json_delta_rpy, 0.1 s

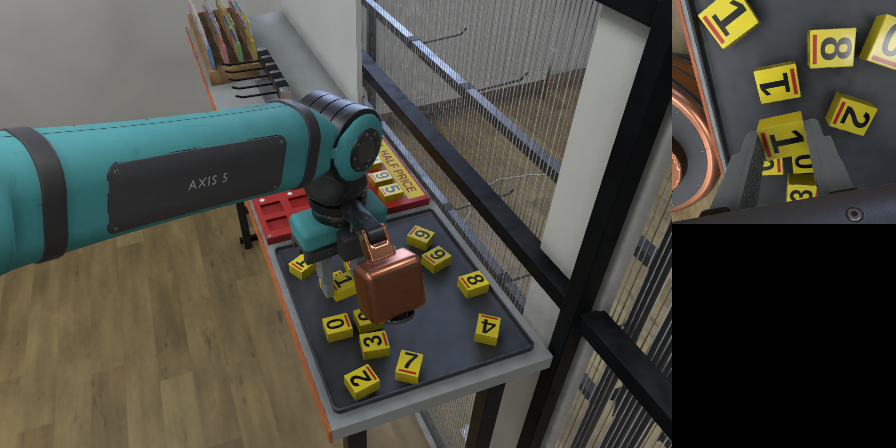R 429 422 55, 0 0 -100, 89 45 0, 33. Camera 449 -105 606, -3 76 -65, 100 1 -4

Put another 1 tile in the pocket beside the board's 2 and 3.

{"arm": {"position": {"x": -2.7, "y": 19.2, "z": 1.8}, "rotation": {"roll": -0.1, "pitch": 0.0, "yaw": -0.5}, "grip": 0.21}}
